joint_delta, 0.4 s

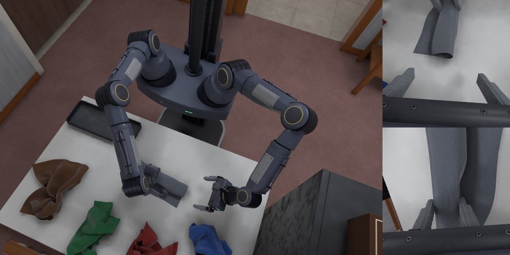R joints -13 81 19 46 -23 89 -51, 502 40 838, -49 4 -87, 87 -7 -49, 41. L joints 47 54 34 84 -5 57 -110, 500 244 856, 0 -71 -71, -100 0 0, 110. Torso joints 529. Base. Camera 798 261 1940, -45 -13 -88, -36 93 5

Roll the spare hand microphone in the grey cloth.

R492619511278535689453492 B500500500
